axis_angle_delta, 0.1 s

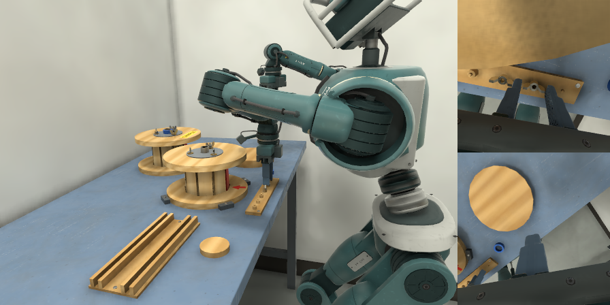R 355 -433 218, 0 0 -100, -47 -88 0, 0. L 306 -97 35, 1 0 -100, 0 -100 0, 36. Base. Camera 81 905 424, 32 -91 -28, -95 -32 -5

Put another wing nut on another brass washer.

right position: 0.0 0.0 0.0
left position: 0.0 -0.1 -0.8; rotation: -0.54 -0.49 0.69 0.1
